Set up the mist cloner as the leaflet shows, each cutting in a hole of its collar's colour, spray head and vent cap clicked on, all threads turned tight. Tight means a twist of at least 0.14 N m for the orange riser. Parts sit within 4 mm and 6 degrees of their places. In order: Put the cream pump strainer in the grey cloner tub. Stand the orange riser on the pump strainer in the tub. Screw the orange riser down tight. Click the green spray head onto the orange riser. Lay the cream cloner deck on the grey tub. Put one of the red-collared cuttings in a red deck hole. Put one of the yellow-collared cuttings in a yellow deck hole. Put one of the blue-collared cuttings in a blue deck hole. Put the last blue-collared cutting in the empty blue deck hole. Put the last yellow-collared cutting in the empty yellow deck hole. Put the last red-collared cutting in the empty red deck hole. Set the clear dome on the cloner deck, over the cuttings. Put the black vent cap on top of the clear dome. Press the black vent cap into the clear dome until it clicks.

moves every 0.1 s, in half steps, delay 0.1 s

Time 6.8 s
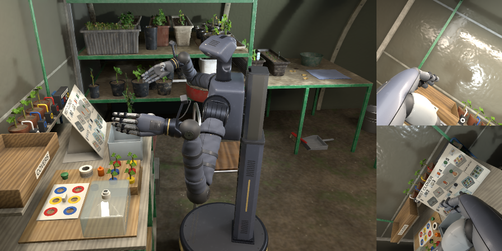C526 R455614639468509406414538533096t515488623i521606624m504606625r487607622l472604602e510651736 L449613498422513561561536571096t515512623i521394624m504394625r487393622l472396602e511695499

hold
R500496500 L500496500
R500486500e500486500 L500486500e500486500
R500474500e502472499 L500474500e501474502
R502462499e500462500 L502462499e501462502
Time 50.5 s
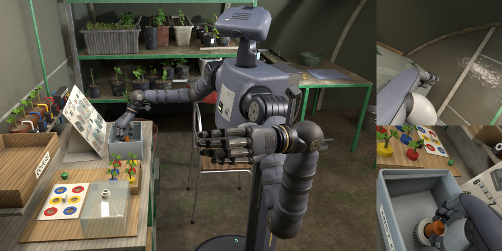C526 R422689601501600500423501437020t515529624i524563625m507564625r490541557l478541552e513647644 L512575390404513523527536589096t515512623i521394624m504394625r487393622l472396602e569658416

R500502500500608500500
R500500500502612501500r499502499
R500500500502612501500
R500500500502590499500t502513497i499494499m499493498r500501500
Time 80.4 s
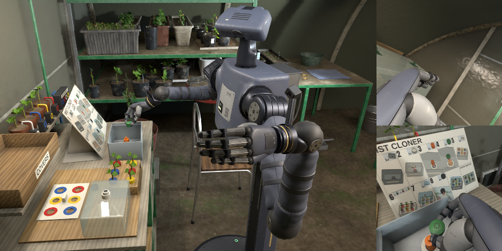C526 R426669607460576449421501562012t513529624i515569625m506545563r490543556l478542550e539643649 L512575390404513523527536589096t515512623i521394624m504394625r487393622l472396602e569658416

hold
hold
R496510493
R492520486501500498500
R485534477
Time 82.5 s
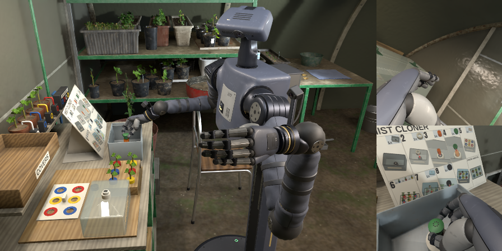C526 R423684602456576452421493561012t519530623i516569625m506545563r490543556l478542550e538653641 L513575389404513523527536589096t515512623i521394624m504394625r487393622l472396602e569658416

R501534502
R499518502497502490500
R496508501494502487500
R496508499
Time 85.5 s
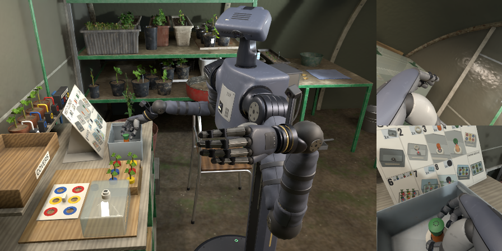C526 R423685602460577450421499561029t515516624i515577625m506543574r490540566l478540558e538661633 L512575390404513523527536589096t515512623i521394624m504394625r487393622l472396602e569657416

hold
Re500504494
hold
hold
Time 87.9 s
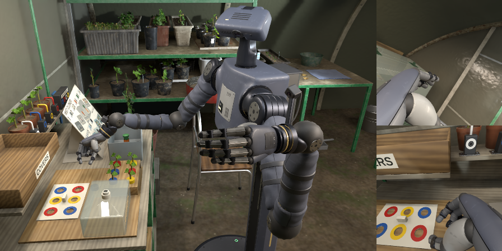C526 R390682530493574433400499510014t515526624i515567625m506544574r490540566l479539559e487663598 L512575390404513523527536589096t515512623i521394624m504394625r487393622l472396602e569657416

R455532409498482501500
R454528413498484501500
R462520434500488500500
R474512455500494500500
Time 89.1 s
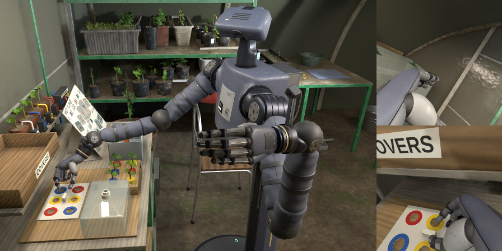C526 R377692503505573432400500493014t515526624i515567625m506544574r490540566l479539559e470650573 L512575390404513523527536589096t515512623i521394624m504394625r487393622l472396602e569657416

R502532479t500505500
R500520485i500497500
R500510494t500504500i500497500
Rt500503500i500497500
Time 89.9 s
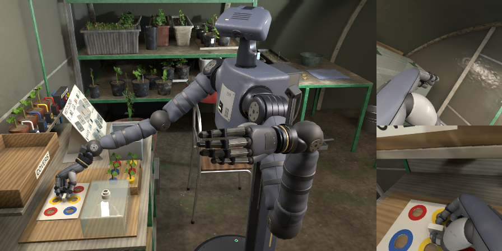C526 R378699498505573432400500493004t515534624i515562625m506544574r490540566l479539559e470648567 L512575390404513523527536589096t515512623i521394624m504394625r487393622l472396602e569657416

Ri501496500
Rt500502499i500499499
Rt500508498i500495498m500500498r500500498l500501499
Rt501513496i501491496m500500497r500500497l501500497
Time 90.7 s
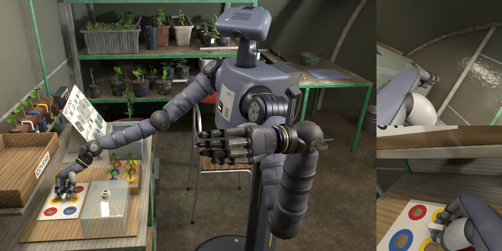C526 R377700498505573432400500493000t515536624i516558625m506544571r490540563l479540556e470648567 L512575390404513523527536589096t515512623i521394624m504394625r487393622l472396602e569657416

R500498500m500500497r500500497l500500498
R500496500
Rm500500497r500501497l500501498
hold
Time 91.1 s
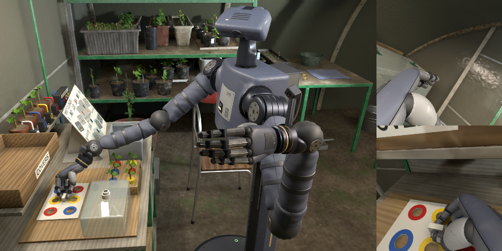C526 R377699498505573432400500493000t515536624i516558625m507544567r490540559l479540554e470648567 L512575390404513523527536589096t515512623i521394624m504394625r487393622l472396602e569657416

Rm500500497l500501498
hold
R501494504m500501498r500501499l500501499
R502484508
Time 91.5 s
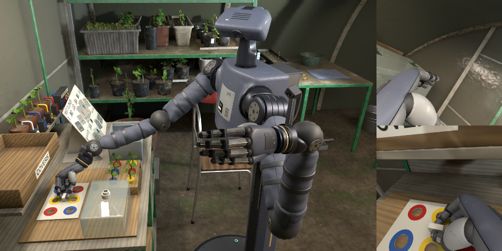C526 R378699498505573432400500493000t515536624i516558625m507544564r490541557l478541552e470648567 L512575390404513523527536589096t515512623i521394624m504394625r487393622l472396602e569657416

R508466521
R518440541r499501499
R522426560e516526583
R517418572
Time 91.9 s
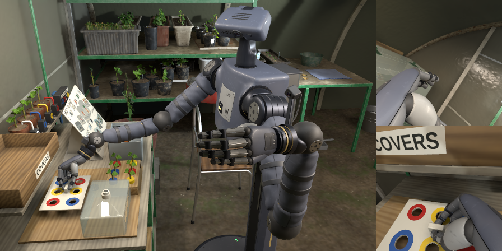C526 R380690504505573432400500493000t515536624i516558625m507545563r490542556l478542551e472653575 L512575389404513523527536589096t515512623i521394624m504394625r487393622l472396602e569657416

R514418577
R513422582
R521432586498498499500
R535444590
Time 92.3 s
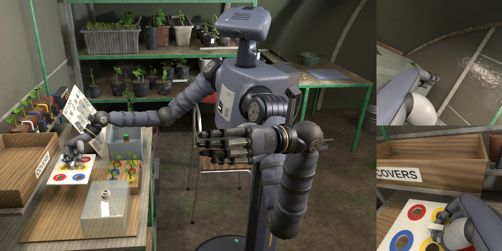C526 R383673521505573432400500493000t514536624i516558625m507545563r490542556l478542551e474654592 L512575390404513523527536589096t515512623i521394624m504394625r487393622l472396602e569658416

R548454592498498499500
R556466592497498497500
R560476593494498495500
R561482595494496495500
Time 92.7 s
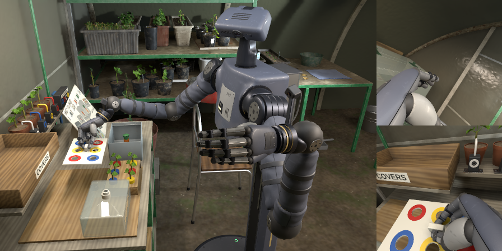C526 R394665541506572431400501492000t514536624i516558625m507545563r490542556l478542551e482655610 L512575390404513523527536589096t515512623i521394624m504394625r487393622l472396602e569658416

R558488598494496495500
R553492601494498495500
R549498602496498495500t503511496r500501500
R545502605496498495500
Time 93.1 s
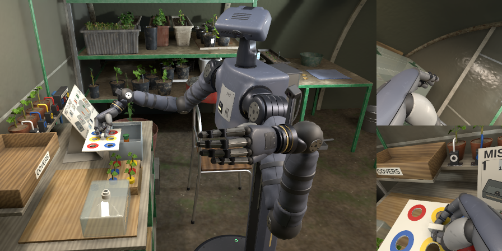C526 R407662562509570429400504491000t514536624i516558625m507545563r490542556l478542551e495654628 L512575390404513523527536589096t515512623i521394624m504394625r487393622l472396602e569658416

R542506607494498495500
R538508608495498497500
R536508608495498497500
R535510606497498497500
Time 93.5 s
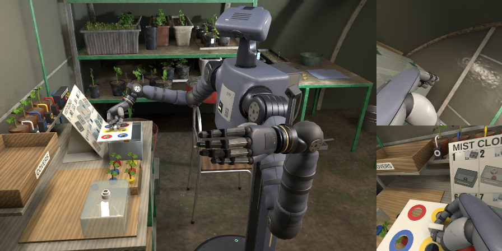C526 R416664584512567427401506490000t515536624i516558625m507545563r490543556l478542551e508649640 L512575390404513523527536589096t515512623i521394624m504394625r487393622l472396602e569658416

R531510591497498497500
R522508567
R513506538499500498500
R504504515
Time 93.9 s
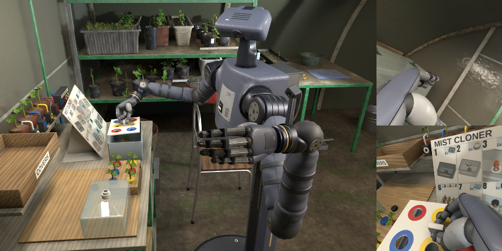C526 R422665601513566426401507489000t515536624i516558625m507545563r490543556l478542551e517648644 L512575390404513523527536589096t515512623i521394624m504394625r487393622l472396602e569658416

hold
hold
R500498500
R500504500
R502516499499502498500
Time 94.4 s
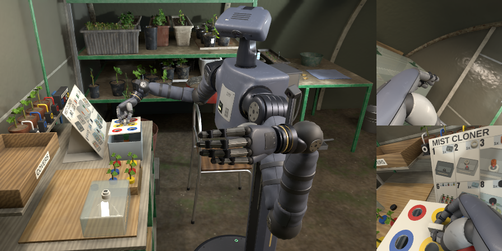C526 R422666602514566426401508489000t515536624i516558625m507545563r490543556l478542551e518647645 L512575390404513523527536589096t515512623i521394624m504394625r487393622l472396602e569658416

R502524499
R502524499
R498518501
R492510502
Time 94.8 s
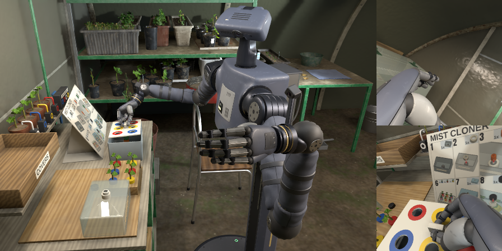C526 R422670602514565425401509490000t515536624i516558625m507545563r490543556l478542551e519649644 L512575390404513523527536589096t515512623i521394624m504394625r487393622l472396602e569658416

R488504503499500502500
R492502502499500504500
R499504502500502506500
R502506506498502509500
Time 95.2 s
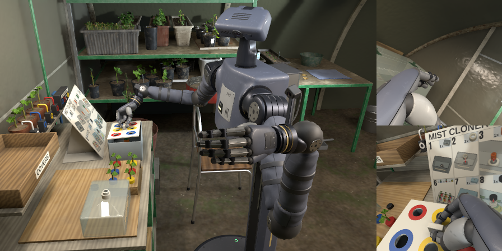C526 R420672603513565425401507489001t516536624i516558624m507545563r490543556l478542551e517650642 L512575390404513523527536589096t515512623i521394624m504394625r487393622l472396602e569658416

R502508506500500506500t501512496i501491497
R503508503503500503500
R503510503507500502500
R502510501507500502500
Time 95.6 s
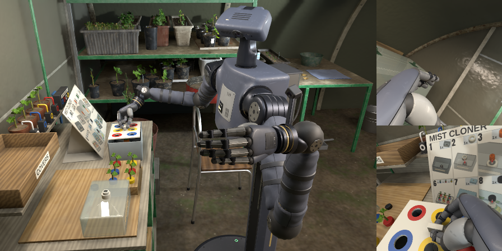C526 R421673603509566425401503490001t516536624i516558625m507545563r490543556l478542551e519652642 L512575390404513523527536589096t515512623i521394624m504394625r487393622l472396602e569657416

R502508501506500500500
R502508501508500500500
R500508500508500500500
R501506498506500500500
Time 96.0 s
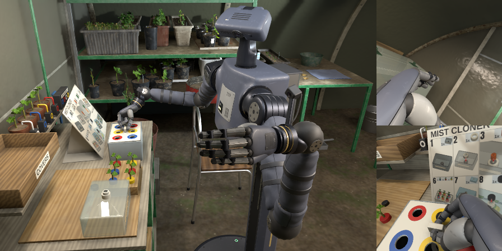C526 R421676603509570429401502490000t516536624i516559625m507545563r490543556l478542551e520651642 L512575390404513523527536589096t515512623i521394624m504394625r487393622l472396602e569658416

R501504498506502500500
R500502500
R500500500500500500500
hold
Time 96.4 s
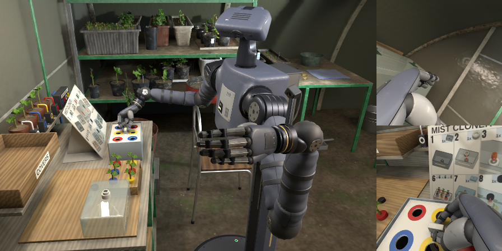C526 R422677602508573432400503491000t515536624i516559625m507545563r490543556l478542551e521651642 L512575390404513523527536589096t515512623i521394624m504394625r487393622l472396602e569658416

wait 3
R500500500
hold
hold
Re501488510
Re501470525
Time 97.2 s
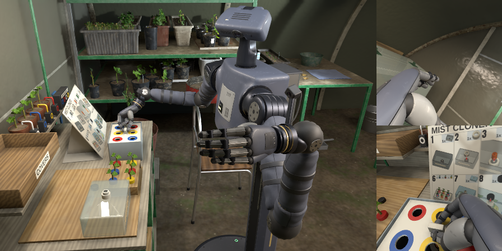C526 R421677602508572431400503491000t515536624i516559625m507545563r490543556l478542551e521651642 L512575390404513523527536589096t515512623i521394624m504394625r487393622l472396602e569658416

Re500454535
Re498448536
Re496454530
hold
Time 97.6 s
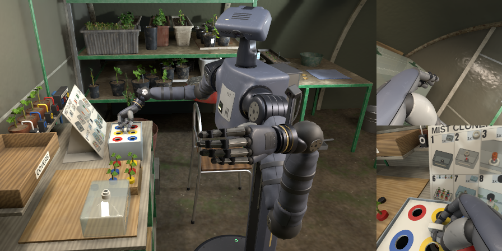C526 R421677602508572432400503491000t515536624i516559625m507545563r490543556l478542551e520642649 L512575390404513523527536589096t515512623i521394624m504394625r487393622l472396602e569657416

R500500500
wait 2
R500502500t501507498i501493498
Rt500502500i500498500
Rt500499500i500501500
R501500502t500498500i500502500
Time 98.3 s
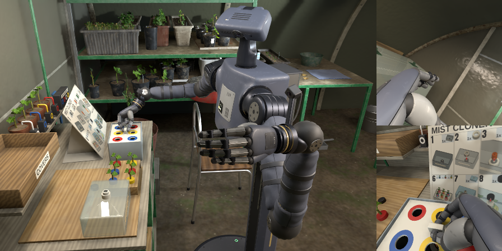C526 R421677602508572431400503491002t515536624i516559625m507545563r490543556l478542551e520640651 L512575390404513523527536589096t515512623i521394624m504394625r487393622l472396602e569658416

R500492508t500497500i500503500
R499480511t500494500i500506500m500500501r500500501l500500501
R504466501t500493500i499506500m500498504r500498503l501498503
R511458482501502502500t500496500i499503500m500499504r500497504l501497504
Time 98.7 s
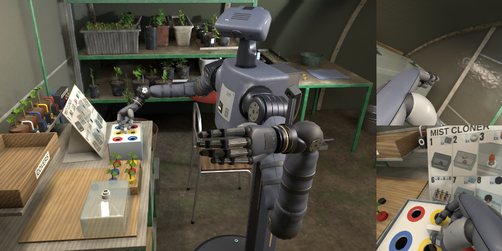C526 R421674604508572431400503491009t515531624i516564625m507545563r490543557l478542552e520639651 L512575390404513523527536589096t515512623i521394624m504394625r487393622l472396602e569658416

R518464453502512501500t500490500i499509500m500499507r500498506l500499504
R520472432502524499500t500489500i500510500m500500505r500499505l500500503
R519476424500532500500r500500504l500500503
R517478422498536501500m499500504
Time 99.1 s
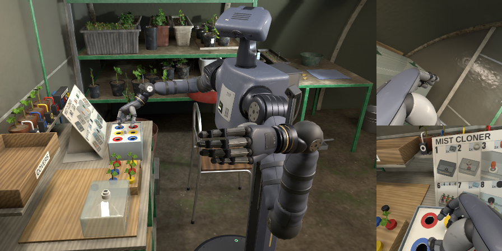C526 R424668595502573432400503500022t515521624i515573625m507543570r490540563l478540556e524634654 L512575390404513523527536589096t515512623i521394624m504394625r487393622l472396602e569658416

R513480423498538501500r500500502
R511482424498540501500l501500501
R509484424501540502500l501500501
R509486424501540502500
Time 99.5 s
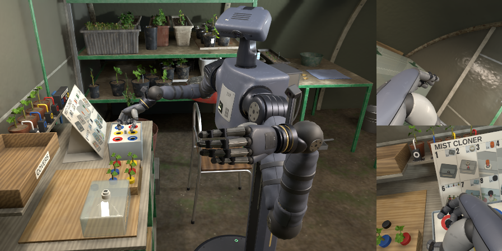C526 R427664578483573434404502527028t515517624i515577625m506543574r490540566l478539558e524641650 L512575390404513523527536589096t515512623i521394624m504394625r487393622l472396602e569658416

R511490424501540502500
R513494423501540502500
R517500422500540500500
R519508424502540499500
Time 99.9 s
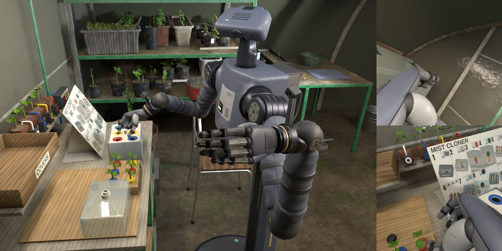C526 R429661560461573443418501557028t515517624i515577625m506543574r490540566l479539559e517661631 L512575390404513523527536589096t515512623i521394624m504394625r487393622l472396602e569657416

R520516425502538499500e479554377
R522522427502538499500e489542382
R524530433502540501500e501532389
R525538436501540502500e510524397
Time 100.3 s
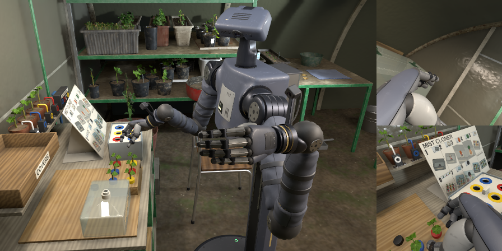C526 R433665544447573457438501578028t515517624i515577625m506543574r490540566l479539559e512674604 L512575390404513523527536589096t515512623i521394624m504394625r487393622l472396602e569657416

R528548446500538500500
R532554459502538499500
R539556476502538499500
R545550489500536500500
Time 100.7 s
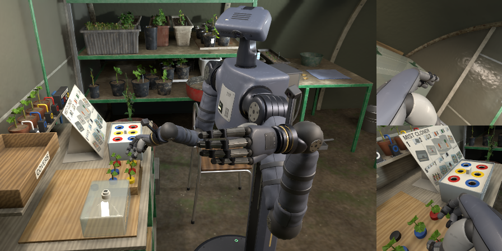C526 R439676534436573475463500593028t515517624i515577625m506543574r490540566l479539559e516678584 L512575389404513523527536589096t515512623i521394624m504394625r487393622l472396602e569658416

R541536498500528500500
R530520502500518500500
R515508502500508500500
hold
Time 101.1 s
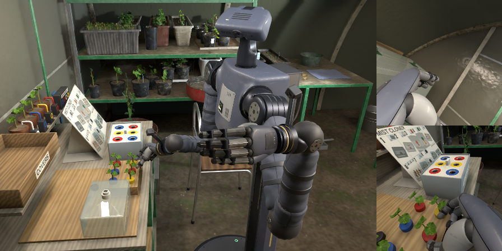C526 R447682534433573487481500598028t515517624i515577625m506543574r490540566l479539559e524679576 L512575390404513523527536589096t515512623i521394624m504394625r487393622l472396602e569657416

hold
hold
R494510500e490500503
R485522498e490498501
R476534497500502500500e491498498
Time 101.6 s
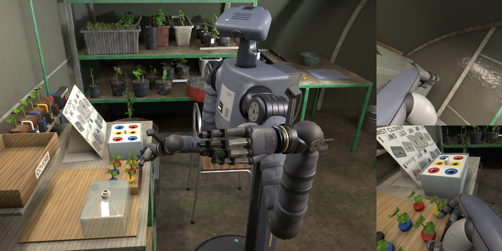C526 R447683534433573487481500598028t515517624i515577625m506543574r490540566l479539559e524679577 L512575390404513523527536589096t515512623i521394624m504394625r487393622l472396602e569658416

R473538493499502498500t500504500i500496500
R477532494t500505500
R487520498i500496500
R494508500t500504500i500496500
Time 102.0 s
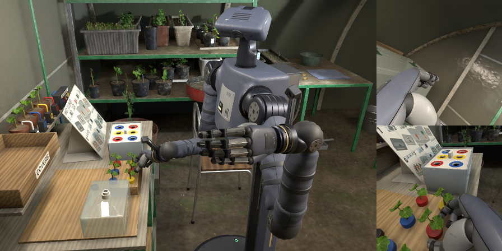C526 R441690532433573488482500598024t515520624i515574625m506543574r490540566l479539559e522679576 L512575390404513523527536589096t515512623i521394624m504394625r487393622l472396602e569658416

R498502501t500503500i500496500
Rt500503500i500496500
Rt500503500i500496500
Rt501500500i500499500
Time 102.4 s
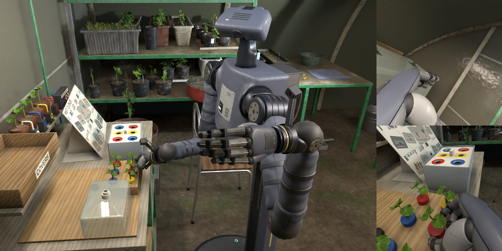C526 R441691532433573488482500598018t515524624i515570625m506543574r490540566l479539559e522679576 L512575390404513523527536589096t515512623i521394624m504394625r487393622l472396602e569658416

Rt500504499i500495499m500500499r500500499
Rt501509498i501491498m501500497r500500497l500500498
Rt500511498i501490498
Rm500500497r500500497l501500497
Rt500511498i501489498m500500497r500500497
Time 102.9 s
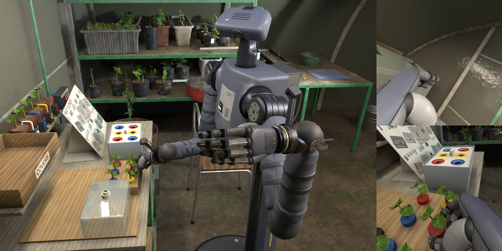C526 R441692532433573488482500598015t515525624i516568625m507543572r490540564l479540557e522679576 L512575390404513523527536589096t515512623i521394624m504394625r487393622l472396602e569658416

R500498500m500500497r500500497l501501498
R500488500m500500497r500500497l500500498
R498472501
R494452502i501490497m500500497r500501497l500500498
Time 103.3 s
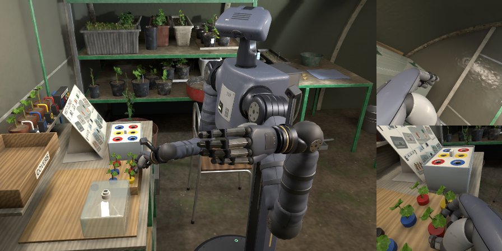C526 R441691532433573488482500598013t515527624i515567625m507543568r490540560l479540555e522679575 L512575390404513523527536589096t515512623i521394624m504394625r487393622l472396602e569658416

R485438504e470494490
R460430514500498500500e452490493
R442432529t501510498m500501498r500501499l500501498e444488500
R440440553500496500500e449488519
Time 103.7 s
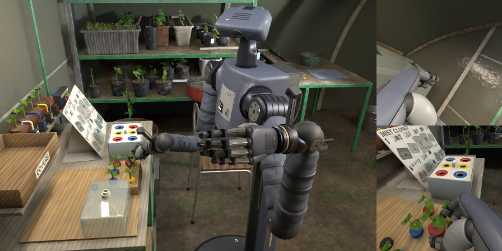C526 R437678534433573487481500598013t515527624i515566625m507543565r490541558l479540553e516678574 L512575390404513523527536589096t515512623i521394624m504394625r487393622l472396602e569657416

R449446575e462492540
R460456593500496500500m500501499r499501499l500501500e475494557
R469466601e487494568
R473478606501498502500e501496568
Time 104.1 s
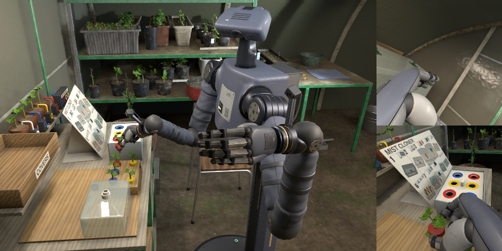C526 R425667549434574485479500598013t515527624i515566625m507545563r490542557l478541551e507676581 L512575390404513523527536589096t515512623i521394624m504394625r487393622l472396602e569658416

R471490608501498502500e521502552
R471504606e529502548
R473512600e524496553
R479514579
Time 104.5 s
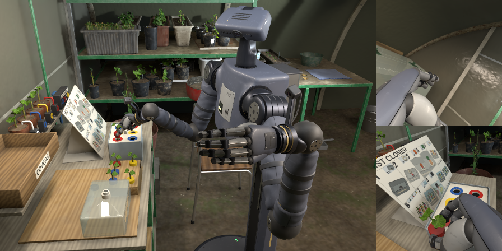C526 R419664572434573484477500597013t515527624i515566625m507545563r490542556l478542551e510676594 L512575390404513523527536589096t515512623i521394624m504394625r487393622l472396602e569657416

R487510554
R493506525
hold
hold
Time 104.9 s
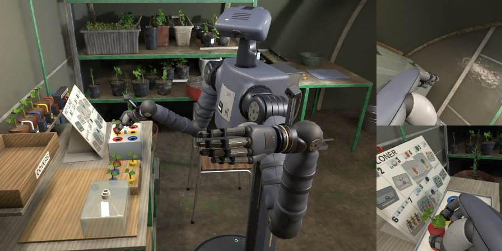C526 R416666584434573484477500597013t515527624i515566625m507545563r490542556l478542551e513675601 L512575390404513523527536589096t515512623i521394624m504394625r487393622l472396602e569658416

R500498500
R500500500
R500508500
R500516500
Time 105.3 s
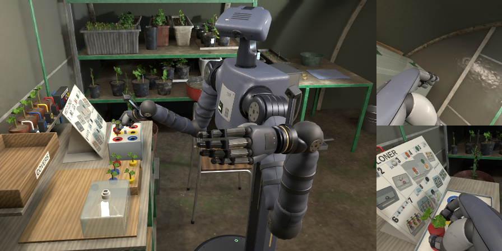C526 R416666584434573485477500597013t515527624i515566625m507545563r490542556l478542551e513675601 L512575390404513523527536589096t515512623i521394624m504394625r487393622l472396602e569658416

R500526500
R500534500499500498500
R500536500e515502508
R500532500
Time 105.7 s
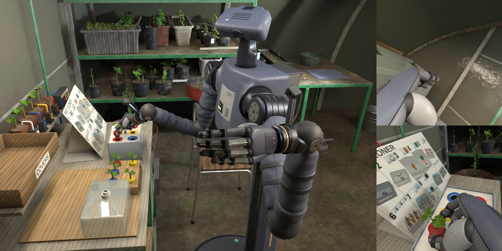C526 R416672584434574485477500597013t515527624i515566625m507545563r490542556l478542551e515675601 L512575390404513523527536589096t515512623i521394624m504394625r487393622l472396602e569658416

R500526500
R500518500
R500508500
hold
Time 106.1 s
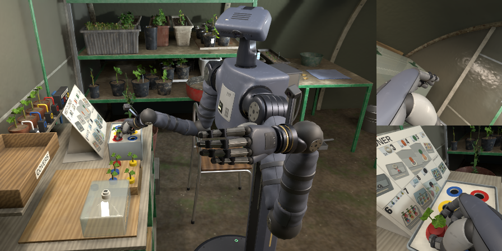C526 R416677584434574484477500597013t515527624i515566625m507545563r490542556l478542551e518676602 L512575390404513523527536589096t515512623i521394624m504394625r487393622l472396602e569658416

hold
Re493494519
Re482482545
Re472472562
